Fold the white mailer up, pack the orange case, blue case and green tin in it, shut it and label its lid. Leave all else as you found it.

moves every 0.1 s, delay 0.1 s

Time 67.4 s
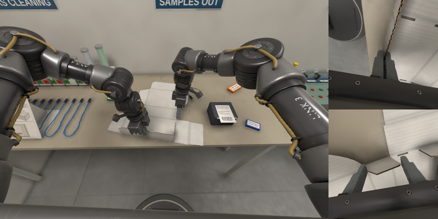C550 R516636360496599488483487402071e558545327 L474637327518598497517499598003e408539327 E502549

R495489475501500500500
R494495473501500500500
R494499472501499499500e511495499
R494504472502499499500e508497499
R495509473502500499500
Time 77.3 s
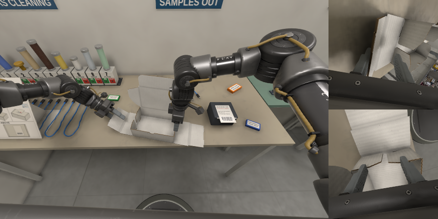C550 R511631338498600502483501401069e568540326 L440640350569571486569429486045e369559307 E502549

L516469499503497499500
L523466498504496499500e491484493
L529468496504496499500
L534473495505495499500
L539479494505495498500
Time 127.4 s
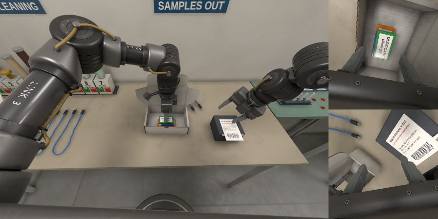C550 R564609335471592525567538436070e635529288 L499626348500600500502500600070e446534328 E502549

B468500502
B457500502
B454500502
B461500502
B475500502
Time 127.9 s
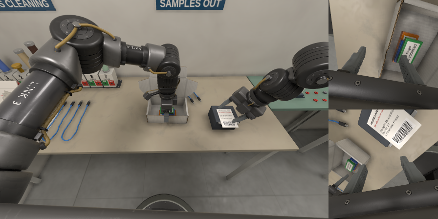C550 R564608336471592525567538436070e635529292 L499626348500600500502500600070e446535332 E502549

hold
hold
hold
R500499499
hold
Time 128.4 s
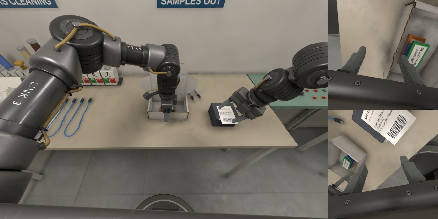C550 R564609335471592524567538436070e635529287 L499627347500600499502501600070e446534327 E502549

hold
hold
hold
hold
hold
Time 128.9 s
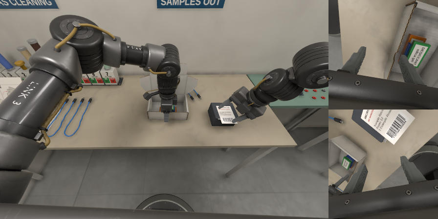C550 R564609335471592525567538436070e635529288 L499626347500600499502501600070e446534327 E502549

R497497483501496499485 L500480485500501500475
R493495474503490497500 L499463474500504500500e489469494
R483488488507477493500 L494459479500516498500e483464493
R474481514510465490500 L488467493500528497500e481469493
R467478533511457488500 L483476511500540496500e478476494
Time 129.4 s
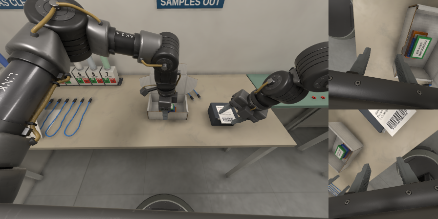C550 R559606331471593525581537454055e634527288 L497614341501600500516500599046e441526327 E502549

R465478539511456487500 L480483522501546496500e478480494
R466478539511455488500 L480484525502549495500e478482494
R467477536512455488500 L481483523503550495500
R467476535512455489500 L481482523505550495500
R466476536512455489500e454478519 L481483523505550495500
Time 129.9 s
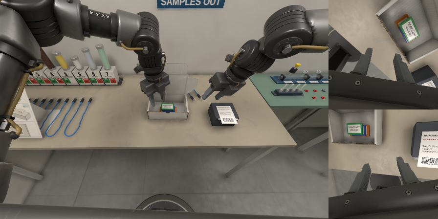C550 R543595348473594521593519530055e616517302 L489605350509600499581494558045e431515323 E502549

R466477538511454489500e451477517 L480483525506550495500
R466478538511454489500e448478515 L480483525507550495500
R466477537511454490500 L481483524508550495500
R468478536511455490500 L481483523508550495500
R470479539510458491500 L481483523509549495500e489495496
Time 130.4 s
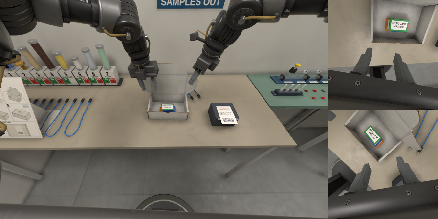C550 R526584366475595518545495589055e591507310 L479597362517599499596484476045e424508319 E502549

R474482541509464492500 L481484524510549495500e488501499
R483488541506476495500 L480484524511549495500e489504500
R492494537 L480484525512549495500e492503500
R499499523 L482484524512548495500e496503501
R501500509501500500500 L484486524512546496500e500505503
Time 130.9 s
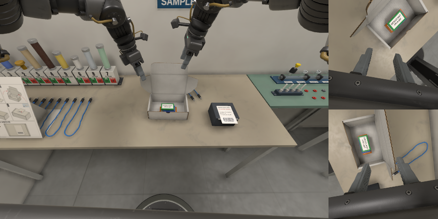C550 R517577385476596517502483599055e565505314 L469588374525597500544488411045e420507318 E502549

R502499501 L486500527511537497500e508514509
R501502500 L490515530508525498500e515524513
R497513503 L495526529504513499500e520530515
R494526506 L499531525
R493529506 L505535516500501500500
